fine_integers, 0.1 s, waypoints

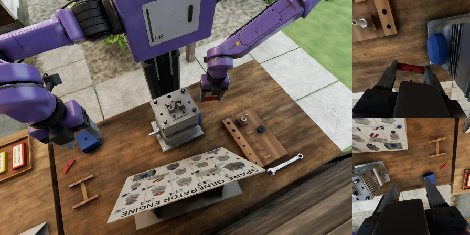R 390 -383 1126, 0 0 -100, -1 -100 0, 60. L 328 65 934, 1 0 -100, -36 -93 0, 61. Base. Camera 643 -215 1539, -43 16 -89, 42 91 -4
38992,-38285,112563,31396,-166,-17,6041,32839,6491,93423,30867,-5683,100,6124,0,0,0

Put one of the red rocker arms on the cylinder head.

38981,-38286,112553,31390,11,38,6041,33287,3712,99213,29525,-10853,-59,5328,15,0,-2
